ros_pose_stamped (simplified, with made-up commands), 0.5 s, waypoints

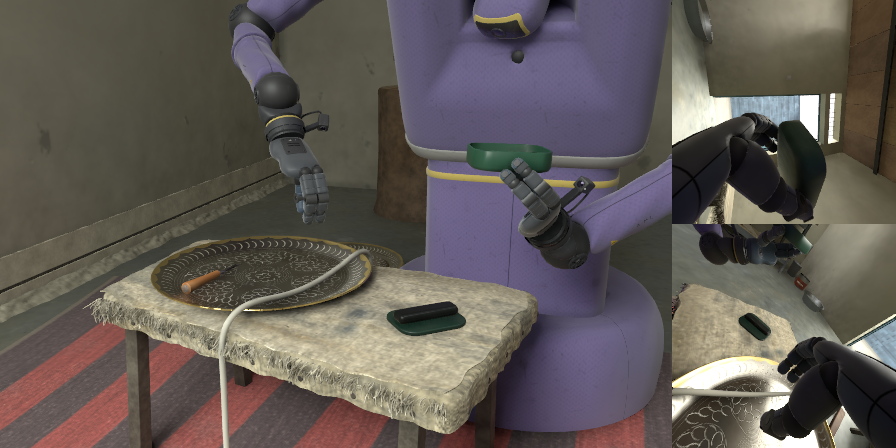R 416 -293 426, 0 1 -100, 76 66 0, 49, tips 17 8 106, 26 72 106, 7 72 106. L 504 23 530, 24 -67 71, -94 -34 1, 71, tips 16 2 106, 26 -85 107, 7 -85 107. Camera 1345 117 688, -90 -35 -27, -36 93 -1
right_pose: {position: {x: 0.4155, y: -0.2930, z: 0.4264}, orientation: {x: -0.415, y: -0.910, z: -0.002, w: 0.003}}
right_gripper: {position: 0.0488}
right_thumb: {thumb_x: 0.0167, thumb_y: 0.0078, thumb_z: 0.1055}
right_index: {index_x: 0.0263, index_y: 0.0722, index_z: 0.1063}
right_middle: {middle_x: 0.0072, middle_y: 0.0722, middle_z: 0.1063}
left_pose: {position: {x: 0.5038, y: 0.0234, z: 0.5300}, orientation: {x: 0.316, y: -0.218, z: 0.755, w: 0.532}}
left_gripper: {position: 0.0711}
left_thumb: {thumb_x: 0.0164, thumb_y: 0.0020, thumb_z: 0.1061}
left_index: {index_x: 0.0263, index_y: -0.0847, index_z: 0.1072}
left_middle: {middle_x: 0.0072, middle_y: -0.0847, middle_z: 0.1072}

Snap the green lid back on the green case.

right_pose: {position: {x: 0.4657, y: -0.1905, z: 0.4058}, orientation: {x: -0.400, y: -0.916, z: -0.007, w: 0.003}}
right_thumb: {thumb_x: 0.0167, thumb_y: 0.0081, thumb_z: 0.1063}
right_index: {index_x: 0.0263, index_y: 0.0720, index_z: 0.1063}
right_middle: {middle_x: 0.0072, middle_y: 0.0723, middle_z: 0.1063}
left_pose: {position: {x: 0.4848, y: 0.0634, z: 0.5362}, orientation: {x: 0.314, y: -0.218, z: 0.755, w: 0.532}}
left_gripper: {position: 0.0564}
left_thumb: {thumb_x: 0.0200, thumb_y: -0.0510, thumb_z: 0.0972}
left_index: {index_x: 0.0263, index_y: -0.0419, index_z: 0.0978}
left_middle: {middle_x: 0.0062, middle_y: -0.0596, middle_z: 0.1062}
